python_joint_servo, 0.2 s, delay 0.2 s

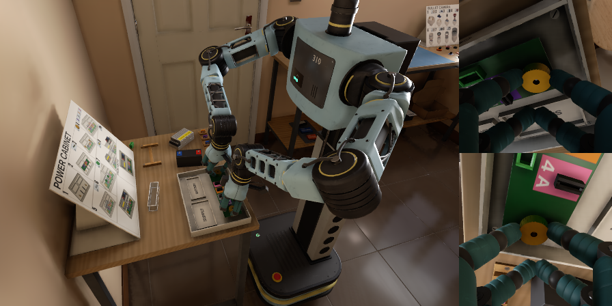R joints 69 19 -100 100 62 -90 70, 386 -60 43, 7 -23 -97, 96 28 0, 18, tips 18 -18 131, 19 16 130, -19 6 127, -19 -6 127. L joints 83 44 -118 119 54 -58 -26, 397 123 43, 22 -10 -97, 41 91 0, 18, tips 19 18 130, 19 -17 131, -19 -6 127, -19 6 127. Torso joints 767. Base. Camera 582 660 733, -25 -73 -64, -95 31 2
right.servo_j([1.205, 0.338, -1.748, 1.745, 1.082, -1.574, 1.213])
right.gripper.move(0.018)
right.move_thumb(0.018, -0.018, 0.131)
right.move_index(0.019, 0.016, 0.130)
right.move_middle(-0.019, 0.006, 0.127)
right.move_ring(-0.019, -0.006, 0.127)
left.servo_j([1.452, 0.764, -2.060, 2.084, 0.941, -1.012, -0.447])
left.gripper.move(0.018)
left.move_thumb(0.019, 0.018, 0.130)
left.move_index(0.019, -0.017, 0.131)
left.move_middle(-0.019, -0.006, 0.127)
left.move_ring(-0.019, 0.006, 0.127)
torso.move(0.767)
base.move(0.000, 0.000, 0.000)

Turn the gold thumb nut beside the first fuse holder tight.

right.servo_j([1.063, 0.347, -1.546, 1.631, 1.207, -1.661, 2.102])
right.gripper.move(0.003)
right.move_thumb(0.019, -0.004, 0.126)
right.move_index(0.019, -0.002, 0.123)
right.move_middle(-0.019, -0.004, 0.123)
right.move_ring(-0.019, 0.004, 0.123)
left.servo_j([1.600, 0.740, -2.201, 1.993, 1.372, -0.773, -1.784])
left.gripper.move(0.003)
left.move_thumb(0.019, 0.005, 0.125)
left.move_index(0.019, 0.005, 0.122)
left.move_middle(-0.019, 0.003, 0.123)
left.move_ring(-0.019, -0.003, 0.123)
